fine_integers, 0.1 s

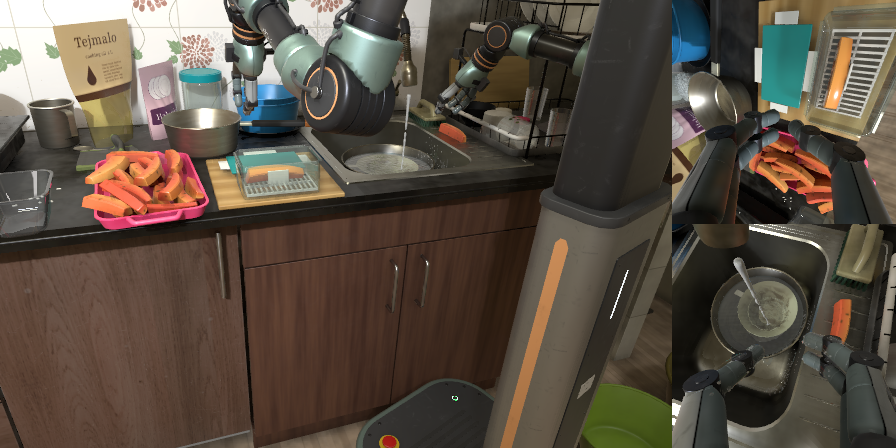R 445 -295 933, 57 0 -82, 2 -100 1, 42, tips 0 -30 145, 12 29 146, -12 29 147. L 503 261 998, 41 -12 -91, -87 25 -42, 9, tips 0 13 145, 12 -13 147, -12 -13 147. Base. Camera -384 722 1238, 70 -55 -46, -61 -79 3
44474,-29511,93300,29978,326,9295,4167,0,-3015,14548,1151,2873,14637,-1151,2852,14697,50276,26060,99779,-17036,22672,-5048,883,0,1322,14514,1152,-1272,14691,-1151,-1271,14692,0,0,0

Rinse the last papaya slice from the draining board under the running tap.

46421,-32826,90212,29276,-2161,9009,6729,0,-4290,14535,1151,4173,14621,-1151,4151,14681,50308,26035,99769,-17036,22673,-5043,899,0,1282,14528,1151,-1219,14724,-1151,-1218,14724,-2,2,-3
